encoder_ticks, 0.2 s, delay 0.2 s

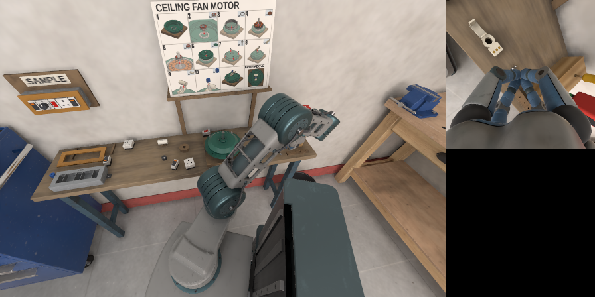R joints 105 33 34 92 -38 40 31, -205 -580 82, 24 -43 -87, -80 -60 8, 4, tips 0 -11 158, 12 0 159, 0 12 158, -12 0 159. Torso joints 515. Base. Head -78 48. Camera -44 85 706, 14 -66 -74, -98 -21 0
3248,2426,2438,3100,1614,2500,2405,4,0,-11,158,12,0,159,0,12,158,-12,0,159,515,0,0,2048,1161,2589

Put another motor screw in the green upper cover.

3259,2495,2424,3200,1548,2380,2464,0,0,-10,158,9,0,158,0,9,157,-9,0,157,515,0,0,2048,1162,2590
